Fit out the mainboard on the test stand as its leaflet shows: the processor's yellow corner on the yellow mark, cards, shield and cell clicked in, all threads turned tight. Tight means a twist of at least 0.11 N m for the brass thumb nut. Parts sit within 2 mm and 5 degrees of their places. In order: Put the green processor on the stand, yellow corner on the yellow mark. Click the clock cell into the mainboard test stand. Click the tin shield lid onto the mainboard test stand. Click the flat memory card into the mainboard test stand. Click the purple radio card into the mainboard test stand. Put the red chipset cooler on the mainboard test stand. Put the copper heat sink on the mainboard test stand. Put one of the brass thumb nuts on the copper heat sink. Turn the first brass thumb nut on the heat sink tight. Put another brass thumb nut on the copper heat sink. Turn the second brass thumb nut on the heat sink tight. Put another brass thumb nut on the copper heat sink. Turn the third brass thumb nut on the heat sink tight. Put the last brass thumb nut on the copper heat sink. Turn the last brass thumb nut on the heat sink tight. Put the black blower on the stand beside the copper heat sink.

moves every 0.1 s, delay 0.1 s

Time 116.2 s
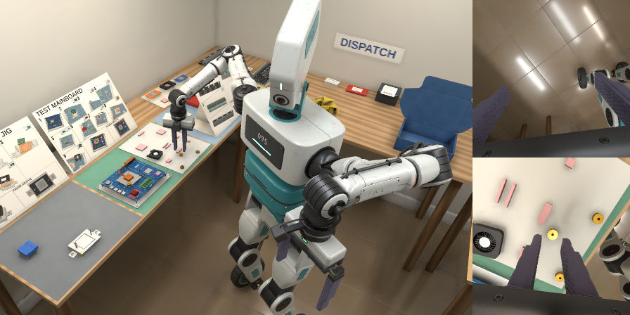C539 R451772592500600500600500491030e506674634 L549681372500600500445500584128e613625409

hold
R500502500
hold
hold
R499506500e500504501
R499511500
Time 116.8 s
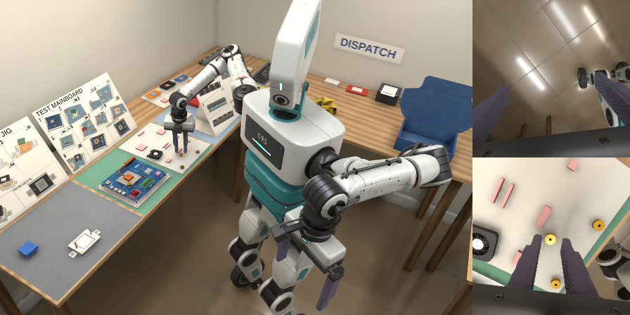C539 R451774592500600500600500492030e505675634 L548681372500600500445500584128e613625409

R499512501
R500509501
R500505500
hold
hold
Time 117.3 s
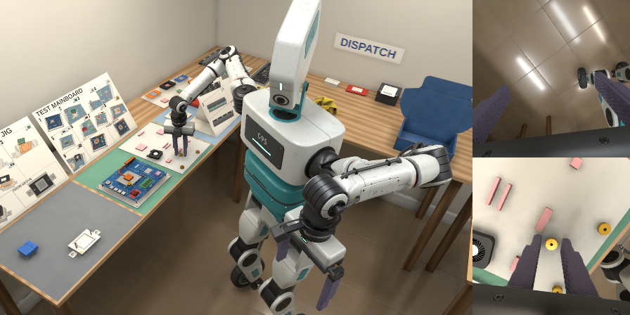C539 R451779592500600500600500492030e502676634 L548681372500600500445500584128e613625409

R500500500500500500470
hold
hold
hold
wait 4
R500489500
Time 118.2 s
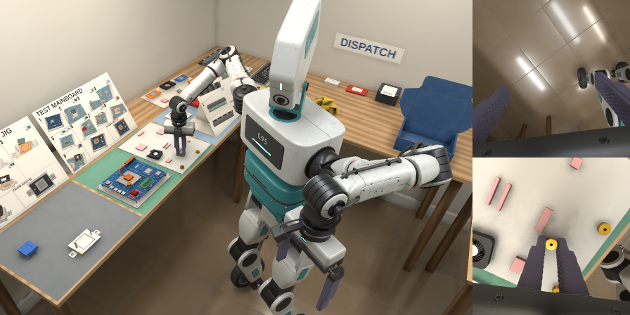C539 R451779592500600500600500492017e502676634 L548681372500600500445500584128e613625409

R499478499500499500500
R493471493500491500500
R484470487500482500500
R475482480500472500500
R468495474500464500500e463510489
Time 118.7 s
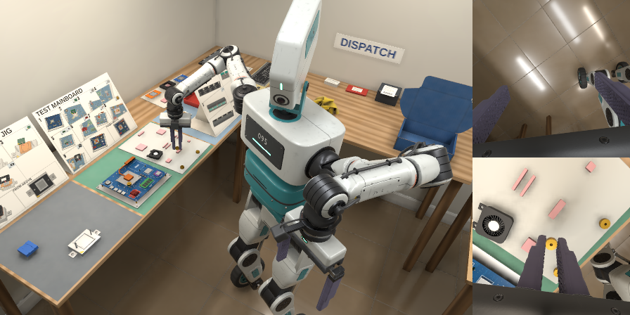C539 R444766587500600500598500518017e499675633 L549681372500600500445500584128e613625409

R466500472500461500500
R465500472500460501500
R466500472500460501500
R466500472500460501500
R466500472500460501500
